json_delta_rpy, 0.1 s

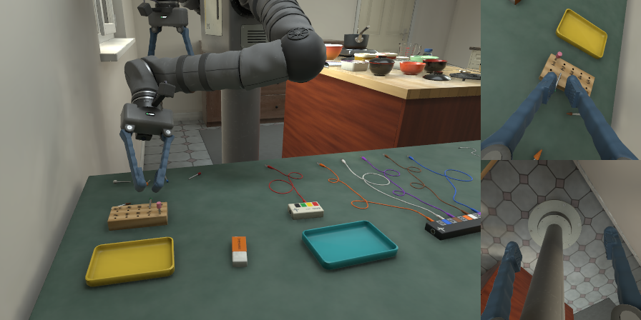R 290 178 211, 0 0 -100, 78 -62 0, 124. L 428 561 55, 15 71 -68, 97 3 25, 14. Camera 486 1138 336, -36 -85 -39, -92 39 1

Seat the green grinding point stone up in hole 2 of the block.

{"left": {"position": {"x": 0.0, "y": -0.9, "z": -2.8}, "rotation": {"roll": 3.1, "pitch": 2.8, "yaw": -2.2}}}
